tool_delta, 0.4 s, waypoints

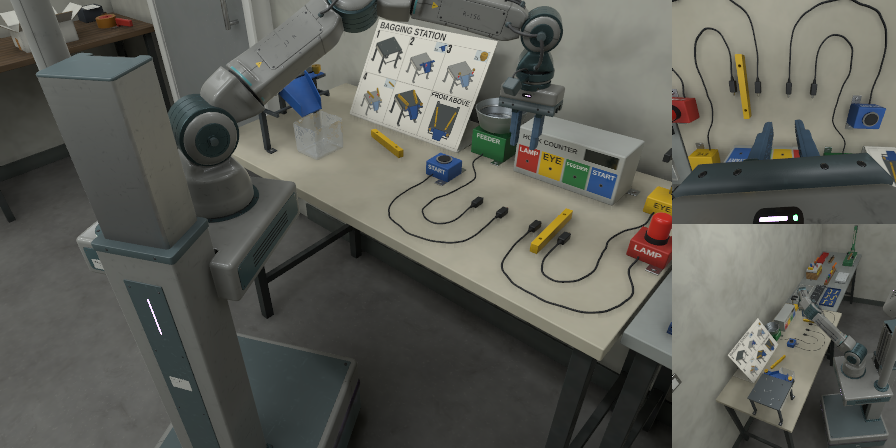R 354 508 970, 0 100 -1, -77 0 64, 30. Base. Camera 684, -4 58 81, 100 7 0

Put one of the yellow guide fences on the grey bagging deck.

R495405535501499507504 B500500500
